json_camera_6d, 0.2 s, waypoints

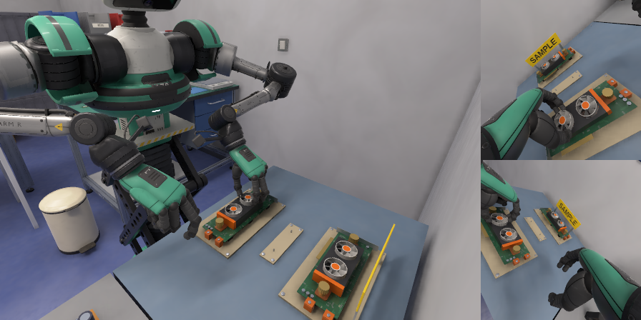R -130 127 485, -1 88 48, 96 13 -23, 52, tips 15 14 125, 24 80 125, 6 81 125, -10 40 66, -22 39 59. L 20 99 688, -1 88 48, -76 -32 57, 38, tips 15 -20 125, 24 -72 125, 6 -74 125, -10 -43 56, -22 -42 51. Base. Camera 471, 1 -88 -47
{"right": {"position": [-0.130, 0.127, 0.485], "rotation": [0.265, -0.457, 0.849, 0.964, 0.132, -0.230], "gripper": 0.052, "thumb": [0.015, 0.014, 0.125], "index": [0.024, 0.080, 0.125], "middle": [0.006, 0.081, 0.125], "ring": [-0.010, 0.040, 0.066], "little": [-0.022, 0.039, 0.059]}, "left": {"position": [0.020, 0.099, 0.688], "rotation": [-0.650, 0.356, -0.672, -0.760, -0.315, 0.568], "gripper": 0.038, "thumb": [0.015, -0.020, 0.125], "index": [0.024, -0.072, 0.125], "middle": [0.006, -0.074, 0.125], "ring": [-0.010, -0.043, 0.056], "little": [-0.022, -0.042, 0.051]}, "base": [0.000, 0.000, 0.000]}

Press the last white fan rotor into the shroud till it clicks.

{"right": {"position": [-0.129, 0.128, 0.485], "rotation": [0.265, -0.457, 0.849, 0.964, 0.133, -0.229], "gripper": 0.052, "thumb": [0.016, 0.014, 0.125], "index": [0.024, 0.081, 0.125], "middle": [0.006, 0.081, 0.125], "ring": [-0.010, 0.041, 0.065], "little": [-0.021, 0.039, 0.060]}, "left": {"position": [0.020, 0.100, 0.688], "rotation": [-0.650, 0.355, -0.672, -0.760, -0.316, 0.568], "gripper": 0.040, "thumb": [0.015, -0.019, 0.125], "index": [0.024, -0.074, 0.125], "middle": [0.006, -0.076, 0.125], "ring": [-0.010, -0.043, 0.056], "little": [-0.022, -0.042, 0.051]}, "base": [0.000, 0.000, 0.000]}
